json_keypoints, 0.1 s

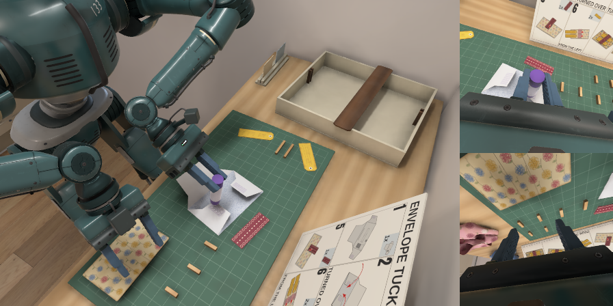R 446 -236 93, 49 -8 -87, 17 99 0, 68. L 480 -31 112, 81 6 -58, 7 -100 0, 23. Base. Camera 727 -378 665, -36 57 -74, 85 53 0
{"right": {"points": [387.7, -225.5, 197.7, 438.5, -278.9, 93.3, 453.6, -192.2, 93.4]}, "left": {"points": [382.6, -37.7, 181.1, 481.8, -52.5, 111.6, 478.6, -9.2, 111.5]}, "base": [0.0, 0.0, 0.000]}

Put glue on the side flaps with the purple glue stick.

{"right": {"points": [387.6, -225.4, 197.8, 438.4, -278.8, 93.4, 453.5, -192.1, 93.5]}, "left": {"points": [387.5, -20.6, 194.2, 485.8, -18.4, 124.7, 483.3, 1.4, 124.6]}, "base": [-0.1, 0.0, 0.000]}
